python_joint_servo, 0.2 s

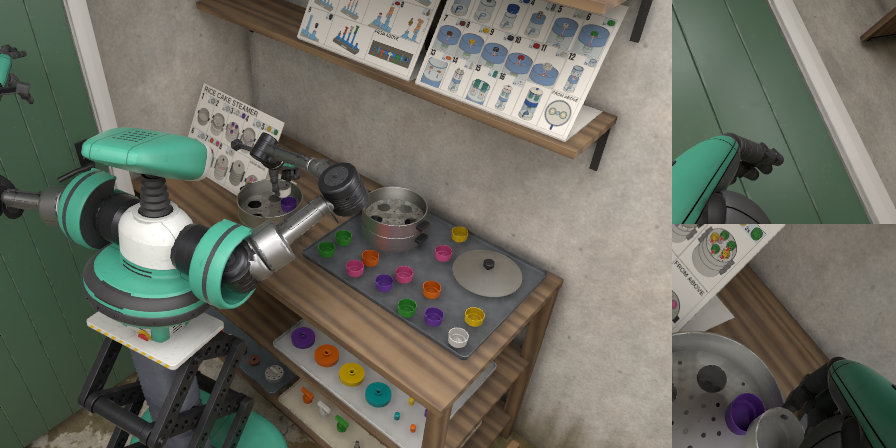R joints 129 34 -108 114 75 -70 80, 504 -38 1008, -1 -1 -100, 100 6 -1, 28, tips 15 16 124, 15 74 125, 6 45 63, -10 43 56, -22 41 51. L joints 127 108 -16 124 82 -107 36, 149 472 1382, 72 31 -62, -44 -49 -75, 96, tips 15 12 123, 21 -106 124, 4 -106 125, -13 -107 122, -28 -104 102. Torso joints 216. Base. Camera -699 -896 2052, 68 38 -63, 49 -87 0
right.servo_j([2.245, 0.593, -1.893, 1.983, 1.314, -1.230, 1.388])
right.gripper.move(0.028)
right.move_thumb(0.015, 0.016, 0.124)
right.move_index(0.015, 0.074, 0.125)
right.move_middle(0.006, 0.045, 0.063)
right.move_ring(-0.010, 0.043, 0.056)
right.move_little(-0.022, 0.041, 0.051)
left.servo_j([2.208, 1.888, -0.285, 2.171, 1.425, -1.873, 0.632])
left.gripper.move(0.096)
left.move_thumb(0.015, 0.012, 0.123)
left.move_index(0.021, -0.106, 0.124)
left.move_middle(0.004, -0.106, 0.125)
left.move_ring(-0.013, -0.107, 0.122)
left.move_little(-0.028, -0.104, 0.102)
torso.move(0.216)
base.move(0.000, 0.000, 0.000)

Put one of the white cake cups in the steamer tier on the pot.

right.servo_j([2.205, 0.379, -1.866, 1.859, 1.307, -1.303, 1.564])
right.gripper.move(0.013)
right.move_thumb(0.015, 0.030, 0.122)
right.move_index(0.016, 0.059, 0.122)
right.move_middle(0.006, 0.045, 0.062)
right.move_little(-0.021, 0.041, 0.052)
left.servo_j([2.208, 1.887, -0.285, 2.171, 1.425, -1.873, 0.632])
